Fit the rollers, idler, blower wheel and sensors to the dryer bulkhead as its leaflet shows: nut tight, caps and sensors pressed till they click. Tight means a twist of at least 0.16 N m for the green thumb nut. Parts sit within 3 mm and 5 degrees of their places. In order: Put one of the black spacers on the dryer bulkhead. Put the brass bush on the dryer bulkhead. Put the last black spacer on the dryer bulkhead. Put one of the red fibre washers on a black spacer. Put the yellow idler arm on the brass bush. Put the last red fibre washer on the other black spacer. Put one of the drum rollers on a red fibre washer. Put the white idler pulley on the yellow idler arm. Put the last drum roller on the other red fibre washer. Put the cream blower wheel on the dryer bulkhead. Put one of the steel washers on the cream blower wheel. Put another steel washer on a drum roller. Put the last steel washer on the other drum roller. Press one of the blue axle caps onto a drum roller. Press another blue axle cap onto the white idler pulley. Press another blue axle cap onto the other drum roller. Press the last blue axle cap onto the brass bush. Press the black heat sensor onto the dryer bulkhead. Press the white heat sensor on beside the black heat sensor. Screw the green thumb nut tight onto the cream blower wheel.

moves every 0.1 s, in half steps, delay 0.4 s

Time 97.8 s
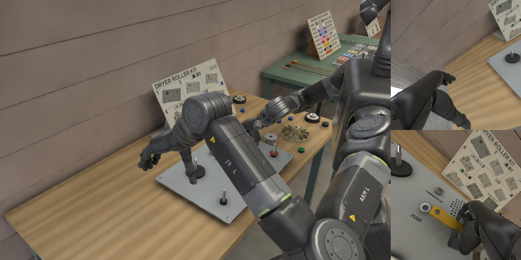C531 R548678511501600502424500565011t518528607i518564608m506545562r490542556l478541551e608653558 L483617397500600500582500443096t515512623i521394624m504394625r487393622l472396602e548608333

R503494393e385426402
R502496400e412450398
R504502417e439466412
R503508442e460472434
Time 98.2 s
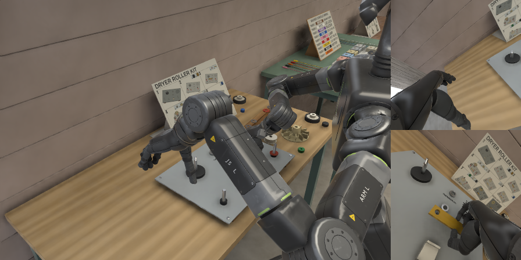C531 R547677495501600502423499564011t518528607i518564608m506545562r490542556l478541551e583634554 L483617398500600500582500443096t515512623i521394624m504394625r487393622l472396602e548608333

R502510465500500500500e472474455
Re485484476
R502502496
hold
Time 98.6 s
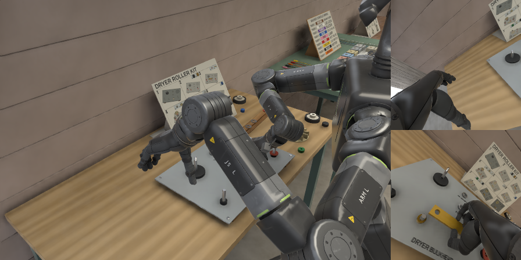C531 R548677475501600502423500564011t518528607i518564608m506545562r490542556l478541551e565623536 L483617397500600500582500443096t515512623i521394624m504394625r487393622l472396602e547608333

hold
hold
hold
R503498503
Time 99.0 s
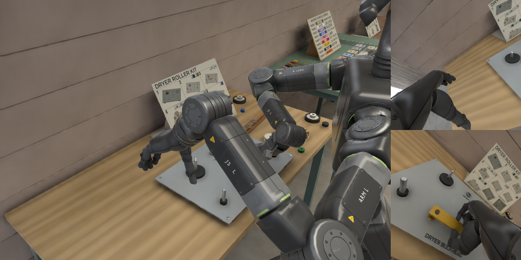C531 R548679470501600502423500564011t518528607i518564608m506545562r490542556l478541551e561620531 L483617398500600500582500443096t515512623i521394624m504394625r487393622l472396602e547608333

R504498504
hold
hold
hold
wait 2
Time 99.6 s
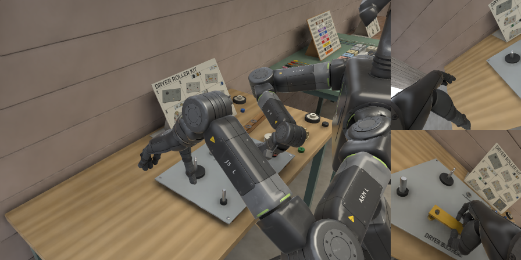C531 R548679471501600502423500564011t518528607i518564608m506545562r490542556l478541551e561620531 L483617398500600500582500443096t515512623i521394624m504394625r487393622l472396602e547608333

hold
R500502503497498500500e499490501
R500506503e497486503
R500508503e496484501
R500508503e494486497
R501506501e496492496
R503502503e499498499
R503500503e499496501
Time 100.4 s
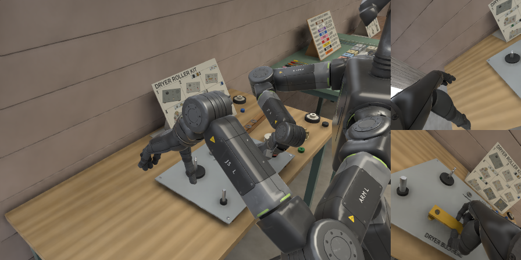C531 R548680471502600501423501564011t518528607i518564608m506545562r490542556l478541551e561619531 L483617398500600500582500443096t515512623i521394624m504394625r487393622l472396602e547608333

R500500503e499496501
R499500501e499500499
R499500499
R502500496
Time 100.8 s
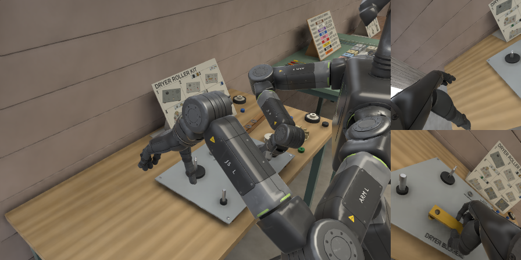C531 R548681471502600501423501564011t518528607i518564608m506545562r490542556l478541551e561617531 L483617398500600500582500443096t515512623i521394624m504394625r487393622l472396602e547608333

R504500496
R506500500
R506500500
R503502503
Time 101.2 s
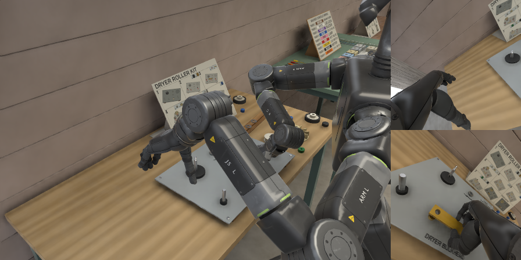C531 R547682471502600501423501564011t518528607i518564608m506545562r490542556l478541551e561617531 L483617398500600500582500443096t515512623i521394624m504394625r487393622l472396602e547608333

hold
hold
R501500501
hold
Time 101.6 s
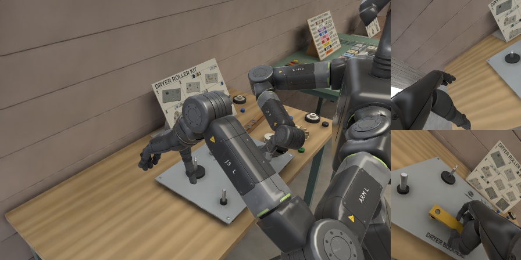C531 R548682471502600501423501564011t518528607i518564608m506545562r490542556l478541551e561617531 L483617398500600500582500443096t515512623i521394624m504394625r487393622l472396602e547608333

hold
hold
hold
R503502503
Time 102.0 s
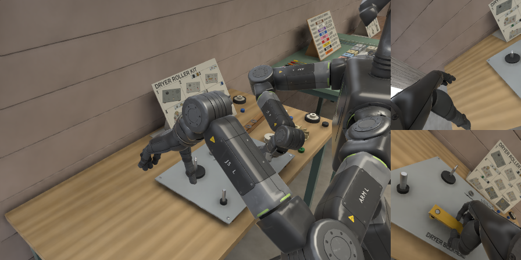C531 R548683471502600501423501564011t518528607i518564608m506545562r490542556l478541551e561618531 L483617398500600500582500443096t515512623i521394624m504394625r487393622l472396602e547608333

R503504503499498501500
R500506503
R501506501
R501506501t501507497i501492497r500501500
R501504501t500502499i500497499
R501502501t500499500i500501500r500499500
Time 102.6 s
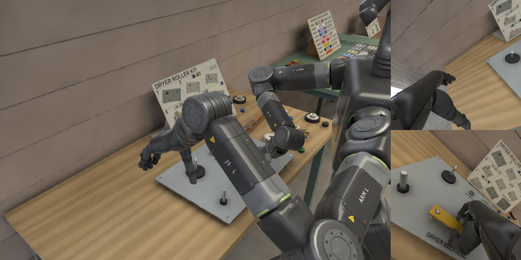C531 R548683471501600500422501563011t518528607i518564608m506545562r490542556l478541551e561618531 L483617398500600500582500443096t515512623i521394624m504394625r487393622l472396602e547608333

Rt500498500r500499500
Rt499497500i500502500
Ri500502500
Rt499495500i499506499m500500502r500500501l500499501
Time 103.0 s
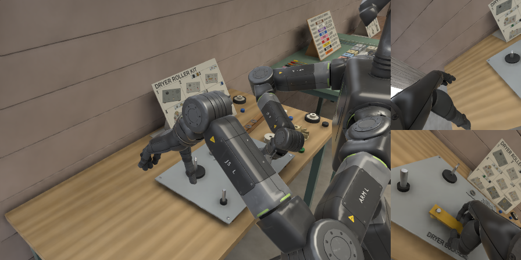C531 R548685471501600500422501563012t518528607i518565608m506545562r490543556l478541551e561619531 L483617398500600500582500443096t515512623i521394624m504394625r487393622l472396602e547608333

Rm500499506r500498503l501498503
Rt499498500m500498507r500499506l501498505
Rm500499507
R503492503m500500506r500500503
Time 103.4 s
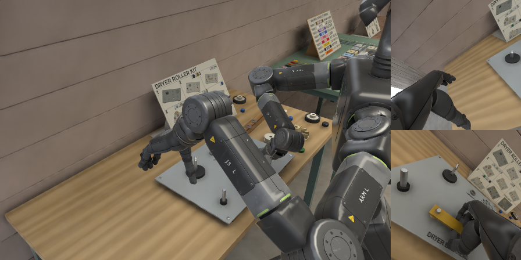C531 R548685471501600500422501563016t518525607i518567608m506545563r490542556l478541551e561619531 L483617398500600500582500443096t515512623i521394624m504394625r487393622l472396602e547608333

R501480504r500500502l500500502
R505464514500498500500r500500502
R510448531500496500500m500500501r500500502l500500502e505460534
R518444554500494500500r500500502l500500502
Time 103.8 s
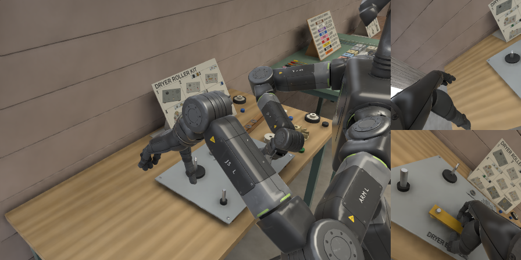C531 R548685471501600500422501563020t517522607i517572607m506543571r490540562l479539556e561619531 L483617398500600500582500443096t515512623i521394624m504394625r487393622l472396602e547608333

R523450577500494500500r500500502e526434574
R528466591500494500500e539430585
R530478598e552440591
R527496587500496500500e557468578
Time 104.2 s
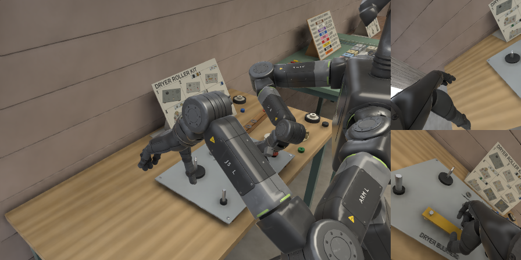C531 R549678475501600500421501562020t516522607i517572607m506543574r490540564l479539558e562615534 L483617397500600500582500443096t515512623i521394624m504394625r487393622l472396602e547608333

R523516569500496500500
R516528546500496500500
R509530524
R504522510500498500500
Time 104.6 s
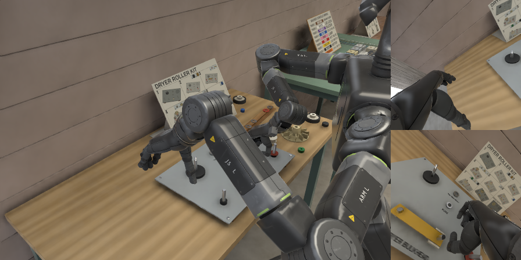C531 R553672492501600500419501559020t516522607i517572607m506543574r490540566l478539559e569603550 L483617398500600500582500443096t515512623i521394624m504394625r487393622l472396602e547608333

hold
R501502501
hold
hold
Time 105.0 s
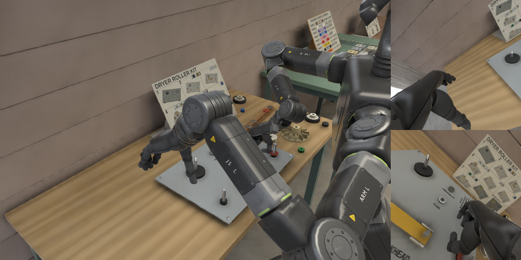C531 R556676500501600500418501557020t516522607i517572607m506543574r490540566l478539559e577603560 L484617398500600500582500443096t515512623i521394624m504394625r487393622l472396602e548608333

Ri499501502m500500501
Rt501495508i500508511m499501512
Rt502483516i501520517m499511532
Rt499472515i503528513m499540546
Rt500473508i506523505m501559537
Rt499482501i505509501m501543519
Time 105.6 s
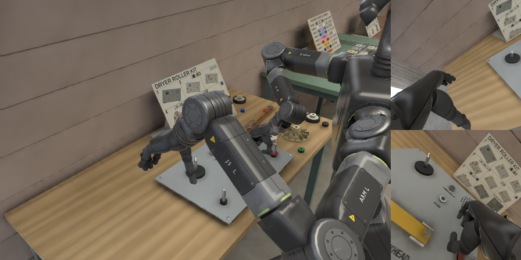C531 R556678500501600500418501557021t516522607i517572608m506543574r490540566l478539559e577604560 L484617398500600500582500443096t515512623i521394624m504394625r487393622l472396602e547608333

Rt498493499i504504499m501525502
Rt498498499m500511499
hold
R500492506m500504500
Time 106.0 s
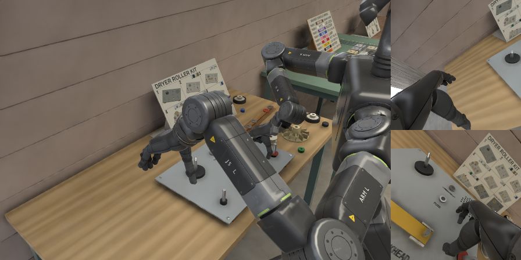C531 R556678500501600500418501557079t517495624i520602625m505578623r490540566l478539559e577604560 L483617398500600500582500443096t515512623i521394624m504394625r487393622l472396602e547608333

R497480511t500499500
R488470531
R474470557e550458544
R464478584t500511502i501497500m500494500e572458556
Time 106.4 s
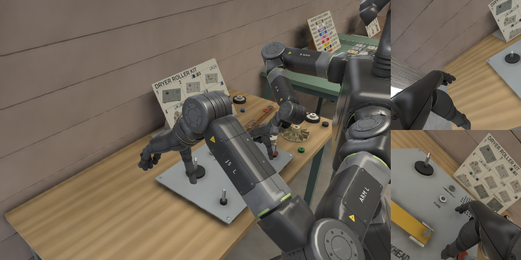C531 R556678500501600500418501557096t515489623i523602625m506604625r490540566l478539559e577604560 L483617398500600500582500443096t515512623i521394624m504394625r487393622l472396602e547608333

R457490598500502500500t500512502i501491500m500489500e580466556
R457496606t500511501m500488500e586476553
R463500609t500510500i500495499m500488500e586482548
R480502613t500509500i500494499m500488500e595492545
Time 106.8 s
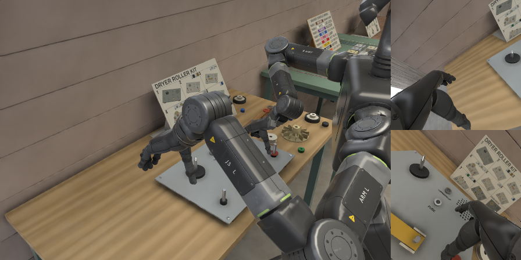C531 R554674503501600500418501557096t515487623i523602626m506607625r490540566l478539559e582599565 L483617397500600500582500443096t515512623i521394624m504394625r487393622l472396602e547608333

R499502616t500510500i500490500m500488500e604492540
R524504612t500510500i500490500m500488500e619508539
R544504607t500509500i500490500m500495500e632522529
R558504602t500502500i500496500m500495500e639524523
